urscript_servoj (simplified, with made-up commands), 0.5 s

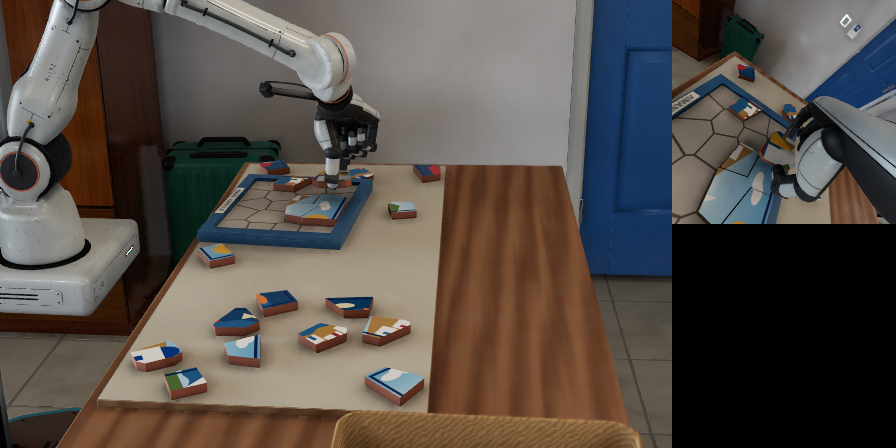R joints -2 18 97 20 76 -123, 606 152 73, 1 1 -100, 10 99 1, 35, tips 21 28 164, 21 105 165, 9 64 89, -14 60 79, -31 59 72. Torso joints 385. Base. Camera 846 -1635 697, -13 92 -37, 99 12 -3
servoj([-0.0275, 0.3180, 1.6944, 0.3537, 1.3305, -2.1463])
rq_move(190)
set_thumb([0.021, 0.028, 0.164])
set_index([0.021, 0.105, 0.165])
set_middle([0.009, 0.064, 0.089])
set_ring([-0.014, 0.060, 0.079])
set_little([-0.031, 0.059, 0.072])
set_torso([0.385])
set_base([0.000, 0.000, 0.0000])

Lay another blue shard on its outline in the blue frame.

servoj([0.1235, 0.0881, 2.0108, 0.3436, 1.3456, -2.2803])
rq_move(218)
set_thumb([0.022, 0.045, 0.160])
set_index([0.024, 0.088, 0.160])
set_middle([0.009, 0.064, 0.090])
set_ring([-0.014, 0.061, 0.079])
